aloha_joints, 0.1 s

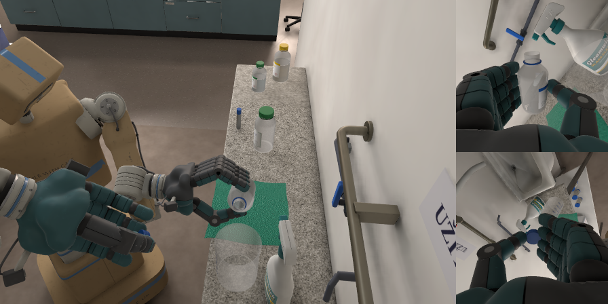R joints 108 19 53 54 -106 -150, 700 36 1227, 39 60 -70, -86 -5 -51, 22, tips 0 -25 178, 43 23 183, 14 23 183, -14 23 183, -43 23 183. L joints 54 -3 115 -63 -86 49, 655 310 1087, 69 72 -5, 31 -36 -88, 54, tips 0 44 180, 43 -36 183, 14 -36 183, -14 -36 183, -43 -36 183. Torso joints 293. Camera 1040 -38 1735, -55 45 -70, 64 77 0
[0.949, -0.047, 2.007, -1.091, -1.496, 0.849, 0.35, 0.000, 0.044, 0.180, 0.043, -0.036, 0.183, 0.014, -0.036, 0.183, -0.014, -0.036, 0.183, -0.043, -0.036, 0.183, 1.879, 0.333, 0.925, 0.934, -1.842, -2.622, 0.14, 0.000, -0.025, 0.178, 0.043, 0.023, 0.183, 0.014, 0.023, 0.183, -0.014, 0.023, 0.183, -0.043, 0.023, 0.183, 0.293]

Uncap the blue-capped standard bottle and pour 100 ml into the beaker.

[0.954, -0.042, 1.988, -1.120, -1.507, 0.844, 0.25, 0.000, 0.017, 0.173, 0.043, -0.024, 0.180, 0.014, -0.024, 0.180, -0.014, -0.024, 0.180, -0.043, -0.024, 0.180, 1.879, 0.333, 0.925, 0.934, -1.843, -2.622, 0.05, 0.000, -0.005, 0.171, 0.043, 0.015, 0.180, 0.014, 0.014, 0.179, -0.014, 0.014, 0.179, -0.043, 0.015, 0.180, 0.293]
